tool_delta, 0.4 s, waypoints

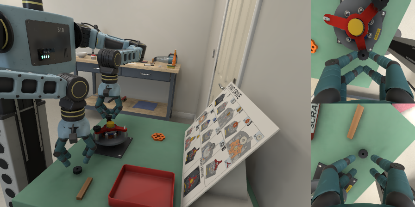R -209 358 454, 0 100 0, -93 0 -38, 33, tips 19 -25 131, 19 25 131, -19 24 131, -19 -24 131. L -162 304 670, 0 100 0, -100 0 -8, 20, tips 18 18 131, 19 -18 131, -19 -6 127, -19 7 127. Base. Camera 403, 3 34 94, 100 -9 0

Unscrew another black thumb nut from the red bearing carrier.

R500500500500500500500t500500500i500500500m500500500r500500500 L511517500499500367485t500492498i500512496m500499500r500501500 B500500500
